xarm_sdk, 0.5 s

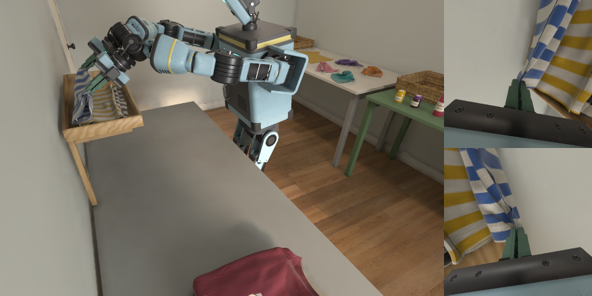R 743 -103 1274, 83 1 -55, 55 1 83, 3. L 741 186 1277, 83 -1 -56, -56 0 -83, 3. Base. Camera 715 1144 1611, -36 -75 -56, -90 44 0
right.set_servo_cartesian([743.4, -103.2, 1273.6, 123.5, 0.3, 90.8])
right.set_gripper_position(26)
left.set_servo_cartesian([741.0, 186.3, 1277.1, -123.9, -0.3, -90.3])
left.set_gripper_position(24)
base.move(0.0, 0.0, 0.0)

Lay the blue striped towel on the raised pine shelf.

right.set_servo_cartesian([713.9, -103.7, 1248.2, 132.7, 0.6, 90.6])
right.set_gripper_position(0)
left.set_servo_cartesian([711.8, 186.6, 1252.2, -132.8, -0.5, -90.2])
left.set_gripper_position(0)
base.move(0.0, -0.1, 0.0)
